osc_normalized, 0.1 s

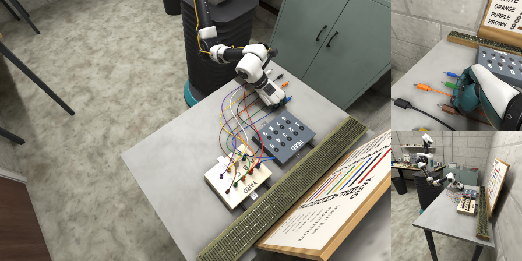R 615 -227 -5, 2 47 -88, 100 -3 1, 0, tips 19 36 105, 19 55 107, 6 44 74, -10 41 66, -21 39 59. Base. Camera 829 -791 694, -40 26 -88, 62 78 -5

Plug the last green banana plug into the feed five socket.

[0.000, 0.000, 0.000, 0.000, 0.000, 0.000, 1.00, -0.001, 0.011, -0.005, -0.001, -0.007, -0.005, 0.000, 0.000, 0.000, 0.000, 0.000, 0.000, 0.000, 0.000, 0.000, 0.000, 0.000, 0.000]
